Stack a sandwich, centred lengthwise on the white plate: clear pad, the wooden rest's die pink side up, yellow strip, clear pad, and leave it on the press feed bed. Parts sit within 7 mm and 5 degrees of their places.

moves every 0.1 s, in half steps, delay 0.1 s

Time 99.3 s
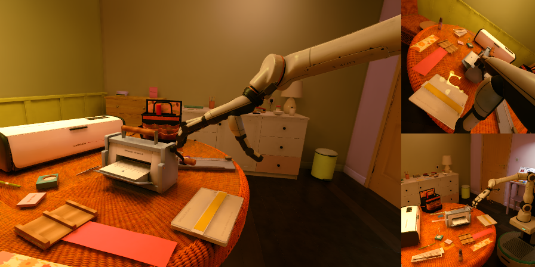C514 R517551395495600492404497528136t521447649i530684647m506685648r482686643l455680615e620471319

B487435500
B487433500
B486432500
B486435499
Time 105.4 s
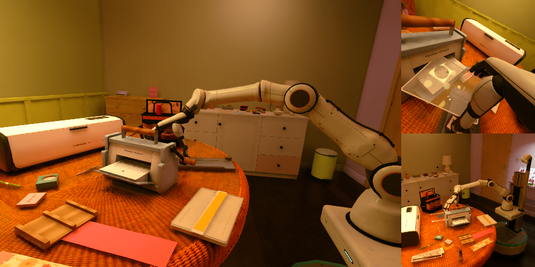C514 R465575468493597478401495510136t521474669i530659671m505659672r482659667l460658638e589506429

Rt500511503i500489503m500489502r500490502l501493505
Rt501506501i500496501m500502499r500498501
Rt500519504i500494502m500502499r500498501
Rt500530506i500490503m500499500r500497501l500499501
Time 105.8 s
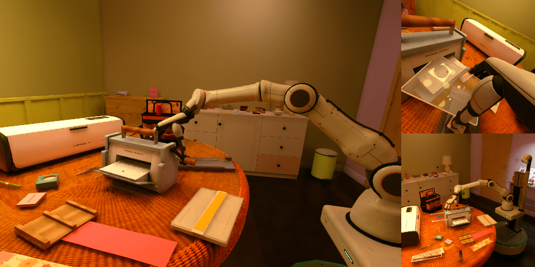C514 R465575468493597477401495510136t521480674i530648677m505645678r482647672l460647646e589506429

Rt500530505i500485504m500495501
Rt500528505i500483505m500494501
Rt500533507i499478506m500489502r501494502l500496502
hold
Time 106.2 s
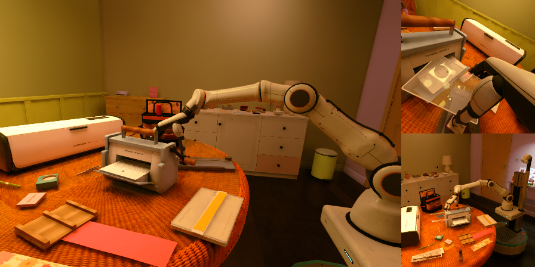C514 R465575468493597477401496510136t521484675i530651676m505648677r482650672l461645647e589506429

hold
hold
Ri500480505m501492501r501497501
hold
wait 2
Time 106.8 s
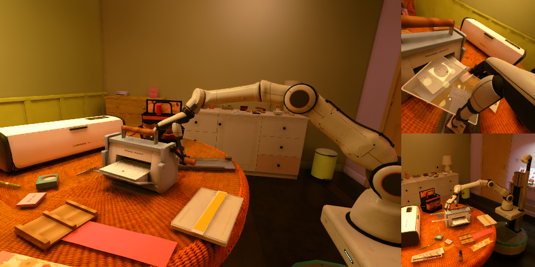C514 R465575469494597477401496511136t521482675i530650676m505646678r482649673l461641649e589507429

hold
hold
hold
Rt498534507
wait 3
R499500498
R499500498504500501500
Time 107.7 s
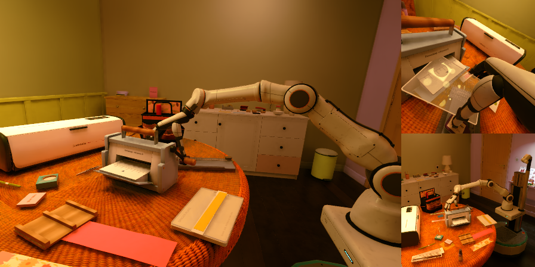C514 R465575468494597477401497511136t521482674i530649677m505646678r482649673l461641649e589507429

R501498498506500500500
R501496498508500500500
R501494498508498500500
R501490502509498498500t501535507i500481505r500497501
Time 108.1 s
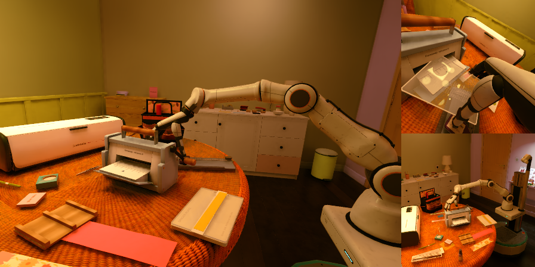C514 R465574468495598480401497511136t520482674i530649677m506646678r482649673l461641649e589506428

R504490507509500496500
R506490514509500498500
R509490519506500500500
R511490526504500499500
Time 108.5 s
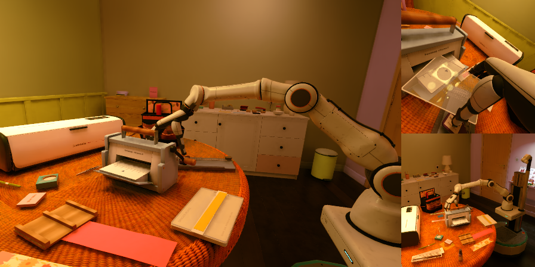C514 R466573470497599486401499510136t522484675i530650676m506647678r482650673l461641649e589506427

R515488529504500499500
R520488533504502499500
R528486533502504499500
R532486534502506501500
